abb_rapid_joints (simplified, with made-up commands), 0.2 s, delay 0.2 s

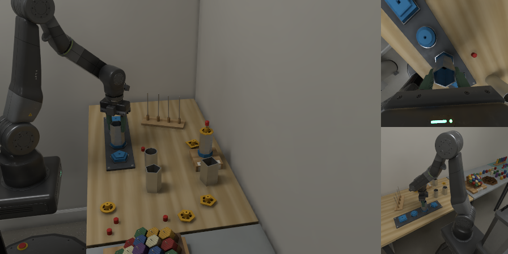R joints -35 25 108 0 47 -26, 400 155 897, 0 0 -100, 87 -49 0, 48. Torso joints 411. Base. Camera 391 -1177 1672, 20 84 -50, 98 -21 4
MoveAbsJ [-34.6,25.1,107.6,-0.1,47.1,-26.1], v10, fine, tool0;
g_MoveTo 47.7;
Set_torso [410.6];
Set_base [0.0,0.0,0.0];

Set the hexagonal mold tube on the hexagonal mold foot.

MoveAbsJ [-34.7,24.6,107.5,-0.3,47.8,-25.9], v20, fine, tool0;
g_MoveTo 58.6;
